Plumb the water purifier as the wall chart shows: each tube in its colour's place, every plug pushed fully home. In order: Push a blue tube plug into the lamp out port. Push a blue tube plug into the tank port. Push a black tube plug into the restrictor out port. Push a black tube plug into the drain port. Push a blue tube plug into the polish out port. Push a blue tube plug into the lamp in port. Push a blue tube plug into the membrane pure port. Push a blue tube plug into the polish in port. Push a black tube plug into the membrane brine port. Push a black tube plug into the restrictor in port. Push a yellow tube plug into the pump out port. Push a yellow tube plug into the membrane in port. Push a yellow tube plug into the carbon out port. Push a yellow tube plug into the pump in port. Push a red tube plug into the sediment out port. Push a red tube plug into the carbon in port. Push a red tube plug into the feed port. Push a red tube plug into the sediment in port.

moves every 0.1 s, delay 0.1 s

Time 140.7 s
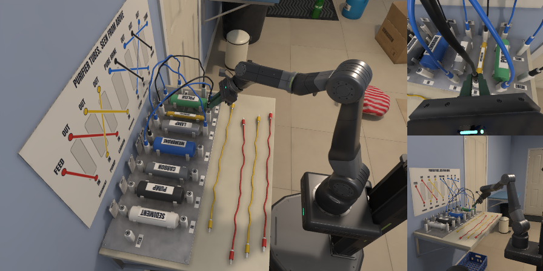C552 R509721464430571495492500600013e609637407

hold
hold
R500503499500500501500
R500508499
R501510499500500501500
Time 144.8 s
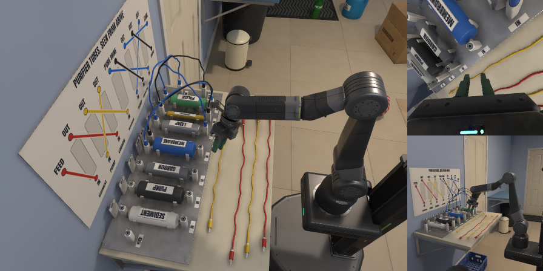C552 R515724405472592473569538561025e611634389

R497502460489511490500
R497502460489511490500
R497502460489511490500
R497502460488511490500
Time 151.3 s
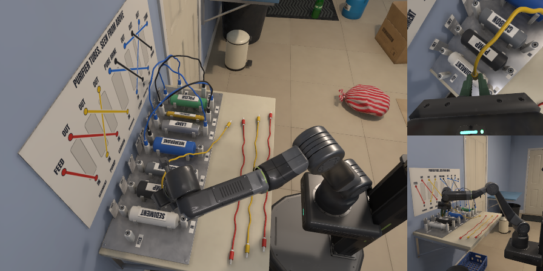C552 R468716352467592520580516557013e578654358

R464499527515492507500
R464501526515492507500
R464503525515492506500
R467505523514493506500
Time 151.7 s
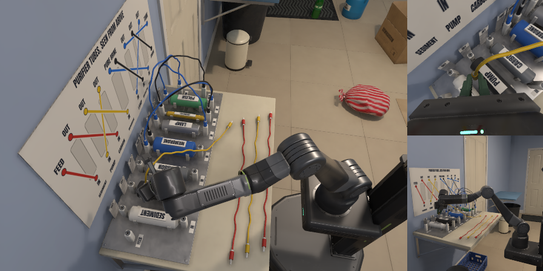C552 R452716364455582536571509569013e569661358

R472506520512494505500
R478507515508496504500
R485509511
R491507508
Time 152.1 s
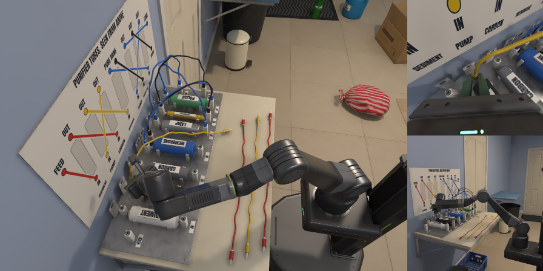C552 R439719372447571545565500576013e561670359

R497503505
R500500502
hold
R501499500
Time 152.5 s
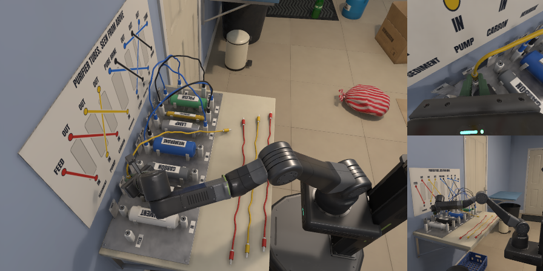C552 R436721375446571546565500576013e558672360

hold
hold
hold
hold
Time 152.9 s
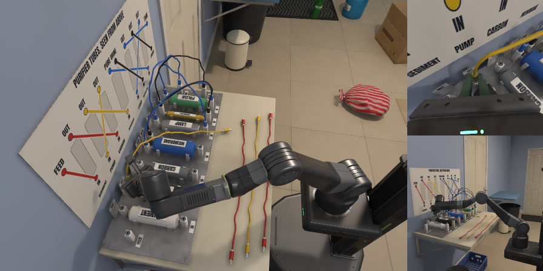C552 R436721374446571546565500576013e558672360

hold
R501498502
hold
hold
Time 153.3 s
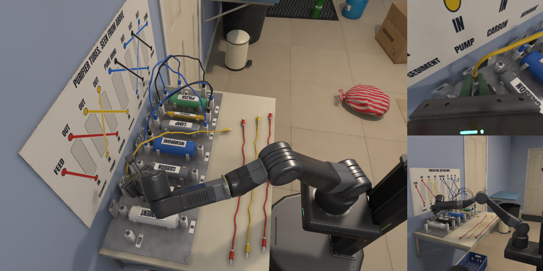C552 R436721375446571546565500576013e558672360

hold
hold
hold
hold
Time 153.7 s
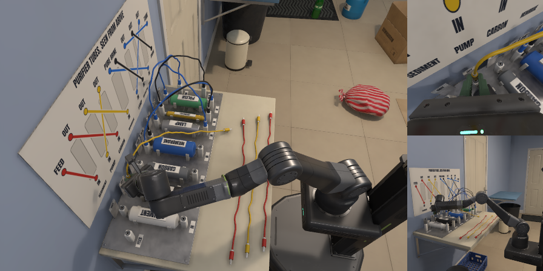C552 R436721375446571546565500576013e558672360

hold
hold
hold
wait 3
R501503501501499501500
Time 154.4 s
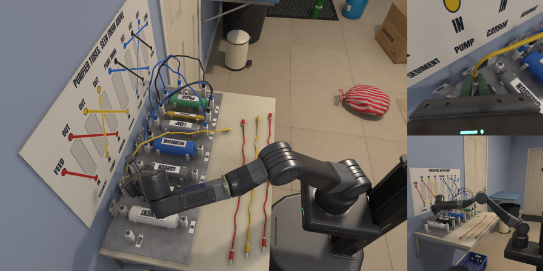C552 R436721375446571546565500576013e558672360

R501507500502499501500
R501509500
R501510501
R501512502
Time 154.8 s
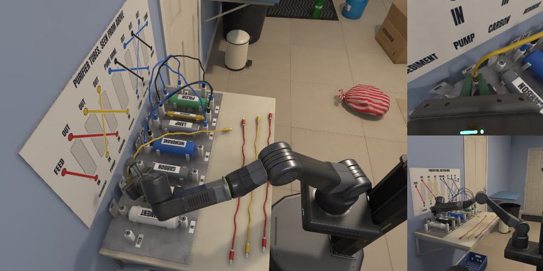C552 R436724374445570546564499577013e558672360

R501513502
R500515502
R500516502
R500515502
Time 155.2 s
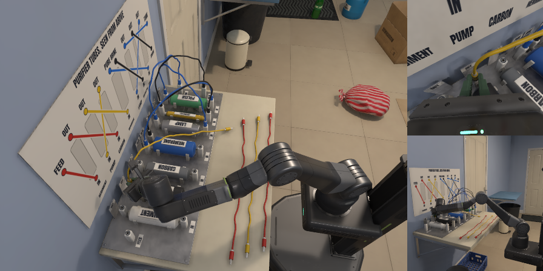C552 R436728375444569547564500577013e558673360

R500511502
R500511502
hold
hold
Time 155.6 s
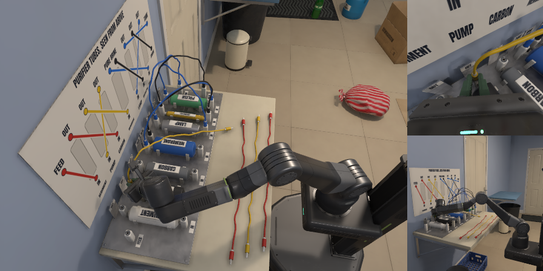C552 R436729375444568547564500577013e558673360

hold
hold
hold
hold
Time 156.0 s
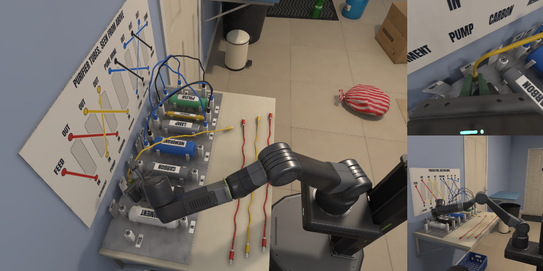C552 R436729375444568547564500577013e558673360

hold
R500510502
R501505501
R502501500499500498512
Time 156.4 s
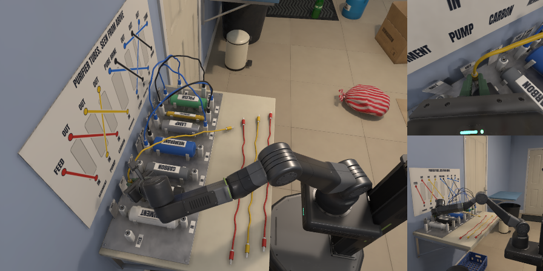C552 R436729375444568547564500577013e558673360

R502500500
hold
R502499501
R504496500
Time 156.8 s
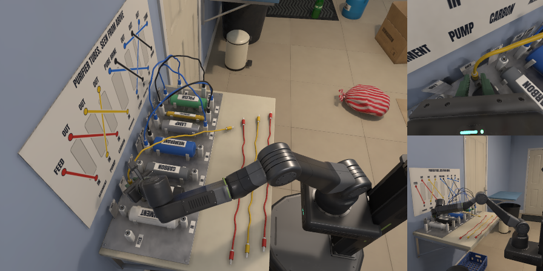C552 R436729375445569546564500577025e558673360

R512490496
R523485491500500499500
R537483491500496495500
R547486495500491489500
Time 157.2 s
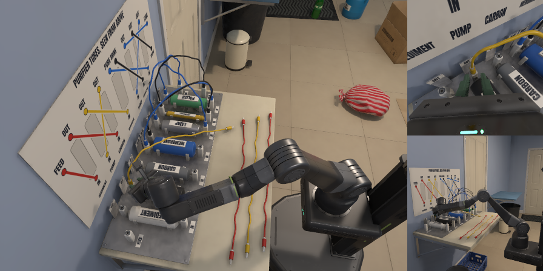C552 R443725372446570546563498578025e562668359

R552490503499489486500
R553495512499489485500
R550498522500489485500
R546499530500489485500
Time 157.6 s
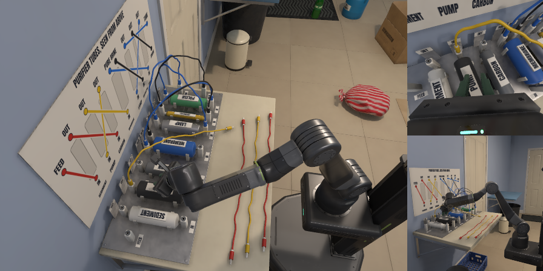C552 R465721374454581537548488587025e578652363

R542499537500489485500
R539499541500489485500
R536500543500489484500
R534500544500489484500
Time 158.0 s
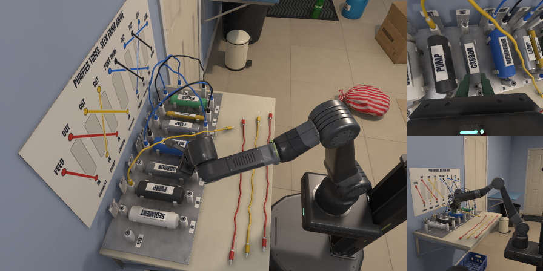C552 R483721390467589530528479594025e590643372

R534500544500489485500
R535500544500489485500
R535500544500489485500
R534499545500489485500
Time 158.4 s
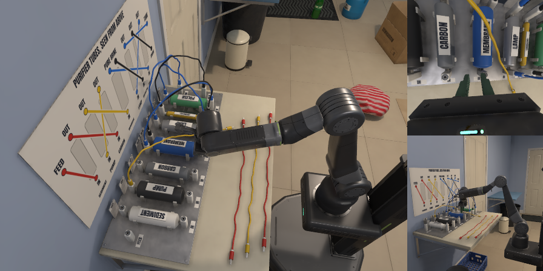C552 R498721409483595526506475597025e595640380

R534499545500489486500
R534500544500489486500
R535500544501489485500
R534501544501489485500
